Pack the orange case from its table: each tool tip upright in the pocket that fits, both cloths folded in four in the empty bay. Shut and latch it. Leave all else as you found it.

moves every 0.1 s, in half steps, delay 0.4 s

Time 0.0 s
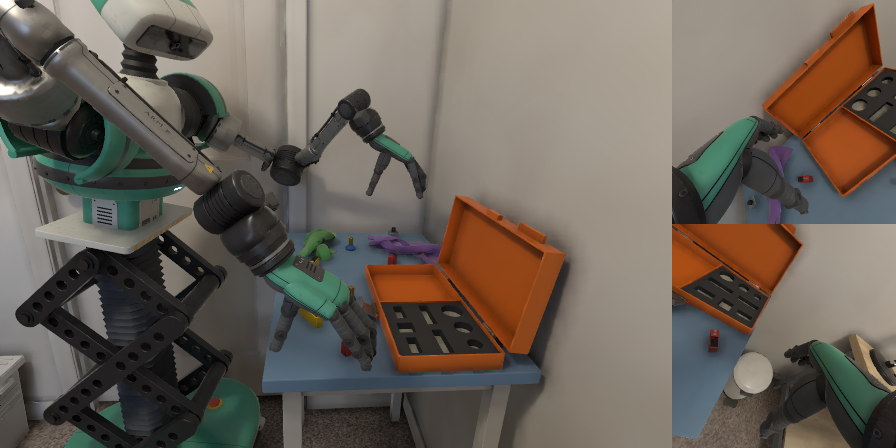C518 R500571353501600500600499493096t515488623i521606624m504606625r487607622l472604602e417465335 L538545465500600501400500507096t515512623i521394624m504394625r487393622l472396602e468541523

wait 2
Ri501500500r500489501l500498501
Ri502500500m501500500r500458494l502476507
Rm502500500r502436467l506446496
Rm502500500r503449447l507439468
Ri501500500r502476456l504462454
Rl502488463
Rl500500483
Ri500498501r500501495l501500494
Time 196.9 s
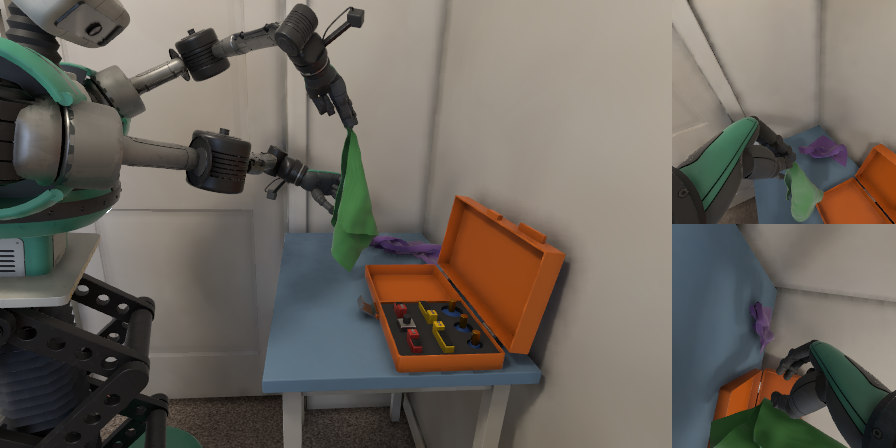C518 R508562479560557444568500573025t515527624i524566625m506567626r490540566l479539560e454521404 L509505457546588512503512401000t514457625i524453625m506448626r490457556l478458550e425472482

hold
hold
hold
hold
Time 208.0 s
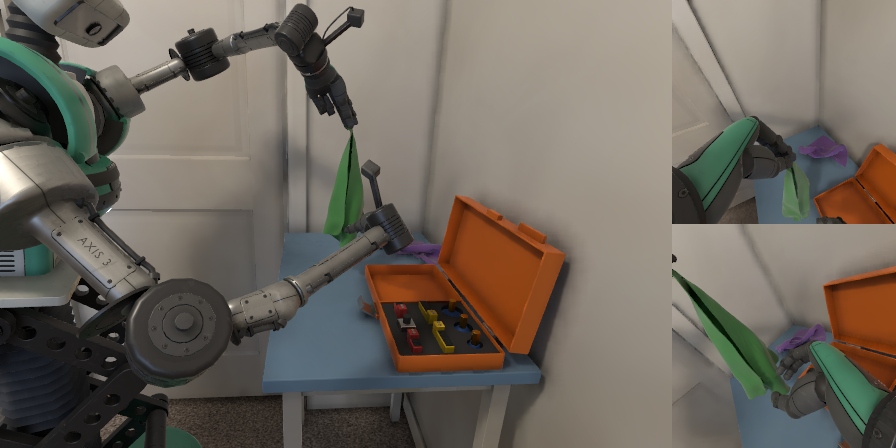C518 R515558437443542570577499563025t515527624i524566625m506566626r490540566l479539560e463553330 L509505457546588512502512401000t514457625i524453625m506448626r490457556l478458550e425472482

R484522501509524516500t500501500i500499500m500500501r501500500l500500501
R483520503509526516500i500499500m500501500
R483520503509524516500i500501501r500500501
R485516505507520514500
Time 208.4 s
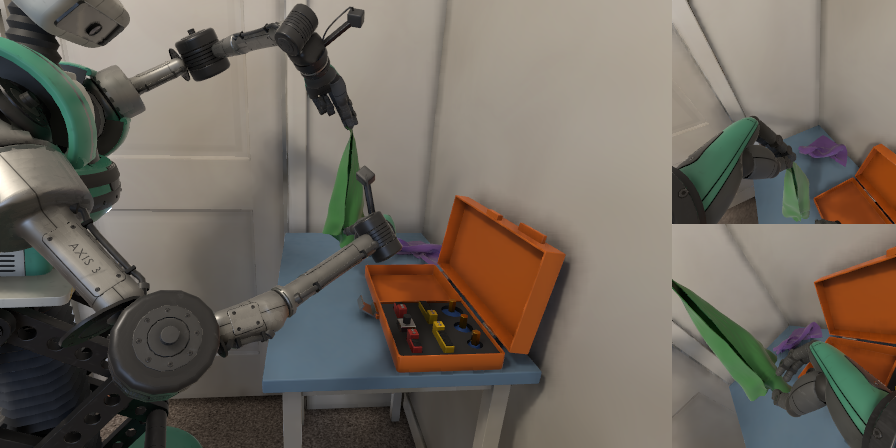C518 R514560437448536577583503555019t515530624i524565625m506563625r490540566l479539559e460555327 L509505457546588512502512401000t514457625i524453625m506448626r490457556l478458550e425472482

R484512507506516509500
R485506511503510505500
R488500516502504502500
R490496520
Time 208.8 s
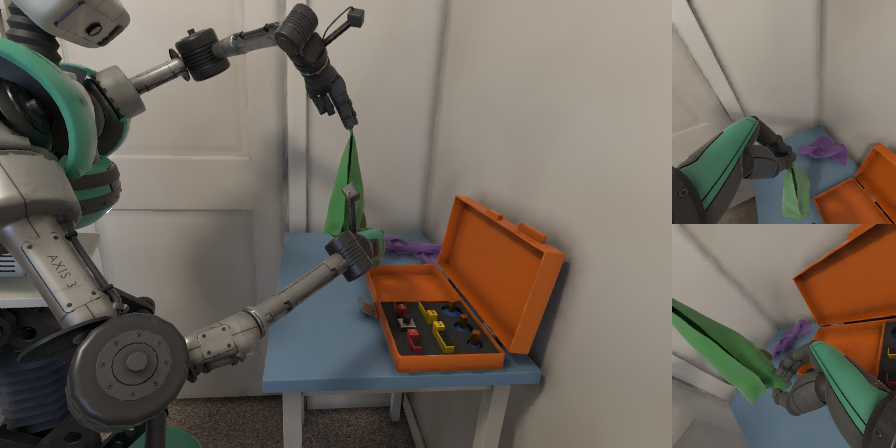C518 R511565438459525588591510540016t515532624i524563625m506563625r490540566l478539560e453558322 L509505457546588512502512401000t514457625i524453625m506448626r490457556l478458550e425472482

R490496520
R490494518
R491492514
R491490512
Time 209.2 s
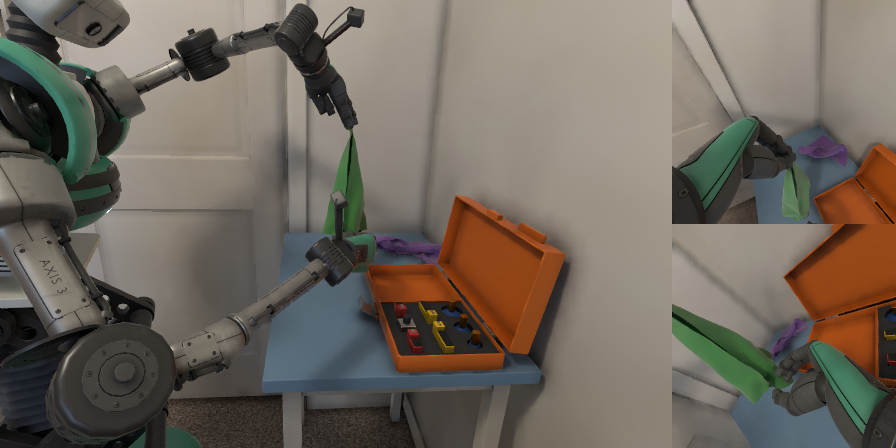C518 R509566440465521591594513533017t515531624i524563626m506563625r490540566l478539560e451560321 L509505457546588512503512401000t514457625i524453625m506448626r490457556l478458550e425472482

R492488511
R492488511
R492490509
R494492507
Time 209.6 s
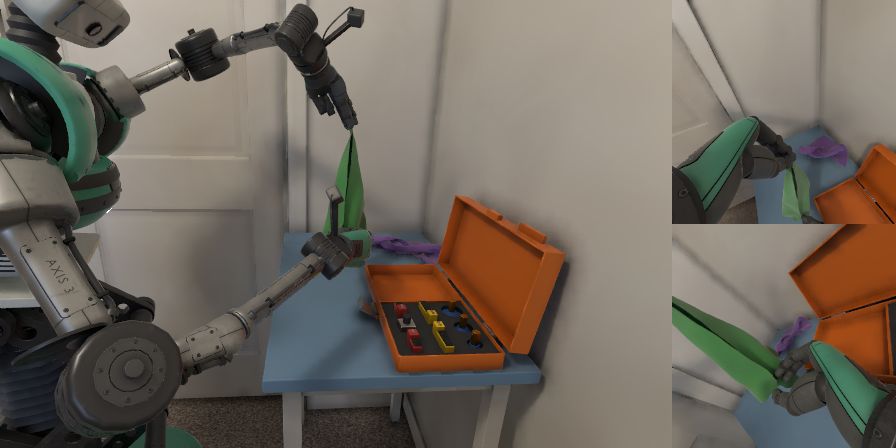C518 R507565444465521591593513533017t515531624i524563626m506563625r490540566l478539560e451561323 L509505457546588512503512401000t514457625i524453625m506448626r490457556l478458550e425472482

R495494505
R498496502
hold
hold
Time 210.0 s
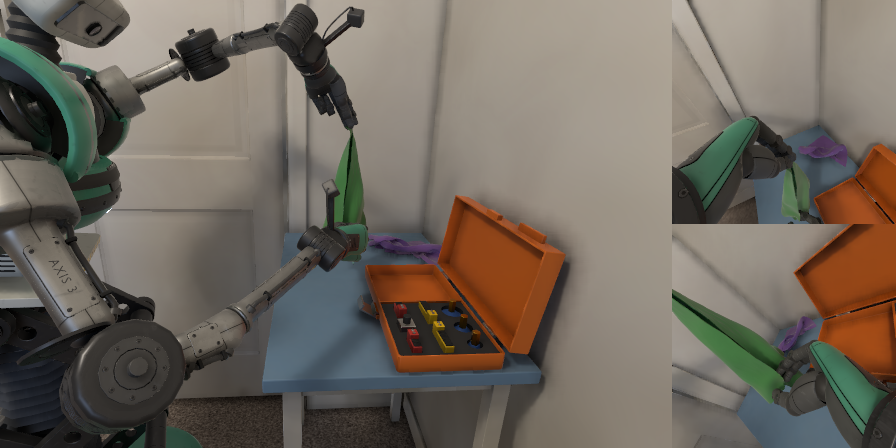C518 R505563446465521591593513533017t515531624i524563626m506563625r490540566l478539560e451561324 L509505457546588512503512401000t514457625i524453625m506448626r490457556l478458550e425472482

hold
hold
hold
hold
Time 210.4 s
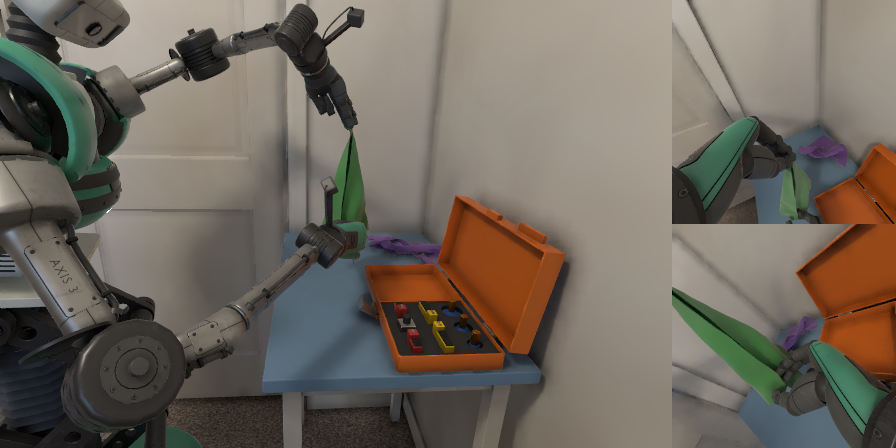C518 R504562447465521591593513533017t515531624i524563626m506563625r490540566l478539560e451561325 L509505457546588512502512401000t514457625i524453625m506448626r490457556l478458550e425472482

hold
hold
hold
hold
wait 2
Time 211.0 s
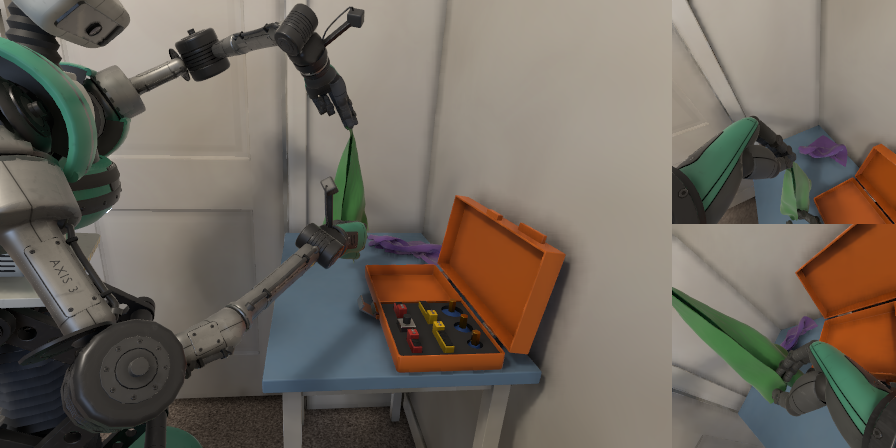C518 R504562447465521591593513533017t515531624i524563626m506563625r490540566l478539560e451561325 L509505457546588512502512401000t514457625i524453625m506448626r490457556l478458550e425472482

hold
hold
R498498502
R497496504
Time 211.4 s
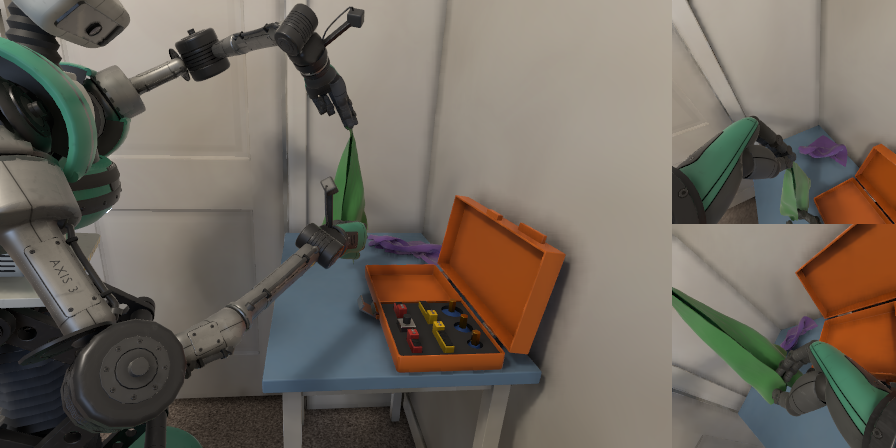C518 R504562447465521591593513533017t515531624i524563626m506563625r490540566l478539560e451561325 L509505457546588512503512401000t514457625i524453625m506448626r490457556l478458550e425472482

R499496506
R499496504
R499498504
R497498504
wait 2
